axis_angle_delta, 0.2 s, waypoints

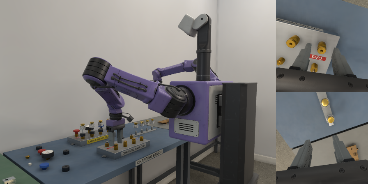R 577 -385 237, 0 0 -100, 98 -18 0, 50. L 435 189 75, 0 0 -100, -6 100 0, 50. Base. Camera -340 908 405, 65 -75 -6, -76 -65 0

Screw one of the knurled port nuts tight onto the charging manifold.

right position: 0.0 0.0 0.0
left position: 1.6 1.1 2.6
